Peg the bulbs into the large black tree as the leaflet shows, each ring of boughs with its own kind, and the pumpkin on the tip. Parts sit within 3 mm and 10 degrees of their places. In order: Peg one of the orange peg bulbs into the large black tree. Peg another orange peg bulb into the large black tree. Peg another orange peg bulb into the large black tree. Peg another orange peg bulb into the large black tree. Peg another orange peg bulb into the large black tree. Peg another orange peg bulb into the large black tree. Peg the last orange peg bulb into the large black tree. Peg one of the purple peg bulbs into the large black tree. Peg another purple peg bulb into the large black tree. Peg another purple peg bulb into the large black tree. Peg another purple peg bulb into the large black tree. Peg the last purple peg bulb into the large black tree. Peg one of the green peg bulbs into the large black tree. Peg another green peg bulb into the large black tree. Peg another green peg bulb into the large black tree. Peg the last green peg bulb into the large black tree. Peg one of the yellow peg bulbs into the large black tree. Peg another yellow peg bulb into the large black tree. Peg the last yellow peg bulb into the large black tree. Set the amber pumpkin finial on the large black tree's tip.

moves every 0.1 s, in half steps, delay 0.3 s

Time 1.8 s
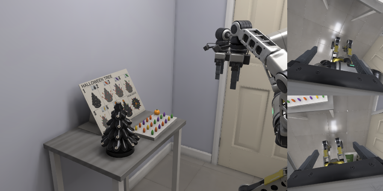C520 R602592585500600500541500591110e667555609 L593577502500600500541500591110e616555442

hold
R500498500 L500498500
R500490500e500490500 L500490500e500490500
R500478500e500478500 L500478500e500478500
R500468500e500466500 L500468500e499468498
R500460500e500460500 L500462500e500460500
R500452500e499456498 L500454500e501456502
R500448500e499456496 L500448500e501454504
R500450500e499458498 L500448500e501456504
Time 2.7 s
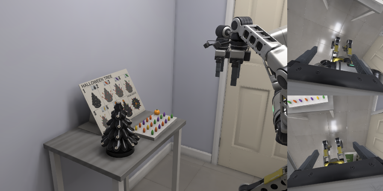C520 R602586585500600500541500591110e667549609 L593572502500600500541500591110e616549442

R499456498e500458500 L500454500e501458502
R500458500e500458500 L500458500e500458500
R500462500e501458502 L500462500e499458498
R500460500e501458502 L500460500e499458498
R500458500e500458500 L500458500e500458500
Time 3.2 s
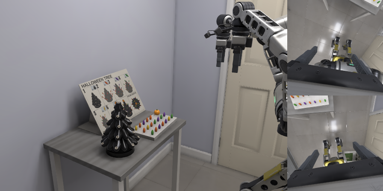C520 R602574585500600500541500591110e667540608 L593560502500600500541500591110e616539443

R500458500e500458500 L500460500e500458500
R500458500e500458500 L500458500e500458500
R500458500e500458500 L500456500e500458500
R500460500e500458500 L500460500e500458500
R500460500e500458500 L500462500e500458500
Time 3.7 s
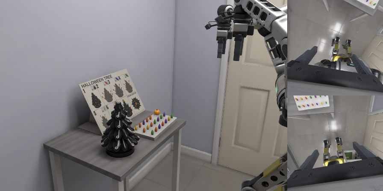C520 R602563585500600500541500591110e667528608 L593549502500600500541500591110e616528443

R500460500e500458500 L500460500e500458500
R500456500e500458500 L500456500e500458500
R500456500e500458500 L500456500e500458500
R500458500e500458500 L500458500e500458500
R500460500e500458500 L500458500e500458500
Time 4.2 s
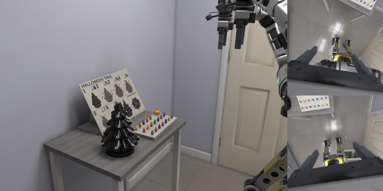C520 R602552585500600500541500591110e667517608 L593538502500600500541500591110e616516443

R500458500e500458500 L500458500e500458500
R500462500e501458502 L500464500e499460498
R500472500e501460504 L500472500e498462494
R500484500e501472504 L500482500e498474494
R500492500
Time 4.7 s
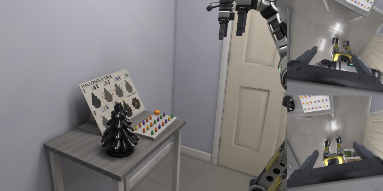C520 R602539585500600500541500591110e667503608 L593525502500600500541500591110e616503443

hold
hold
hold
L500498500
hold
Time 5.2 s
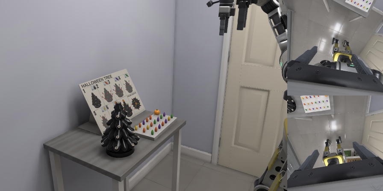C520 R602536585500600500541500591110e668500609 L593522502500600500541500591110e616500442

B500500505
B500500513
B500500522
L499500498 B500500531
B500500541
R500500498 B500500549
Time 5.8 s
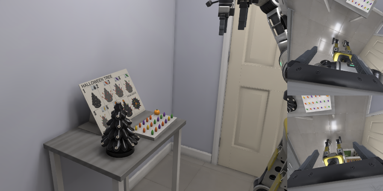C520 R600536583500600500539500592110e666500608 L593522500500600500539500592110e617500441

B500500556
L502500498 B500500562
B500500568
B500500573
B500500577
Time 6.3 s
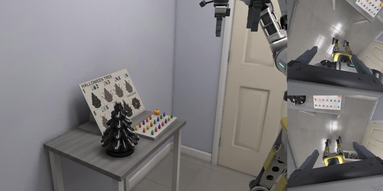C520 R590536569500600500522500597110e652500606 L598522486500600500522500597110e630500432

B500500580
B500500582
R500500498 B500500583
B500500582
B500500580
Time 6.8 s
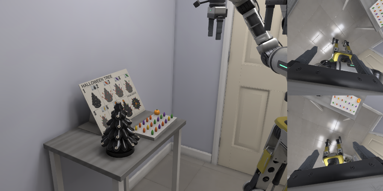C520 R578536539500600500491500600110e624500592 L612522463500600500491500600110e661500421

B500500578
B500500574
B500500570
R499500502 B500500564
B500500557
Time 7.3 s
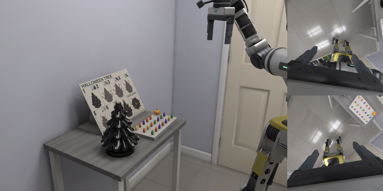C520 R576536512500600500465500594110e607500577 L629522447500600500465500594110e685500420

B500500550
B500500542
B500500534
B500500525
R499498501 L497500500 B500500516
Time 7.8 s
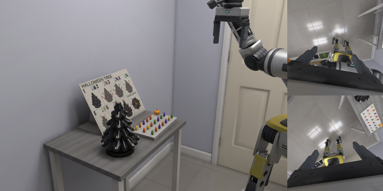C520 R580536489500600500444500583110e594500557 L646522438500600500444500583110e709500426

hold
R499500501 B505500497
B514500488
B526500480
B536499473
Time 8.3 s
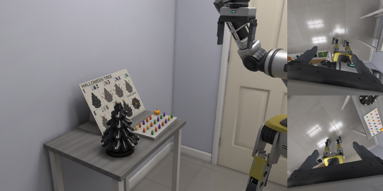C520 R581536484500600500440500580110e592500553 L650522436500600500440500580110e714500428

R496502499 L494500497 B545498467
B552498461
B558498455
L497502500 B563497451
B567497449
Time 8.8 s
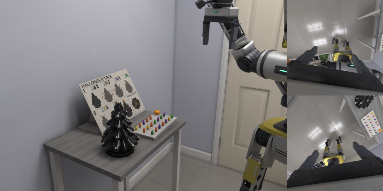C520 R561536484500600500449500586110e580500551 L624522429500600500449500586110e686500413

B568497447
R499500502 B568497447
B567496448
B564497451
B559497455
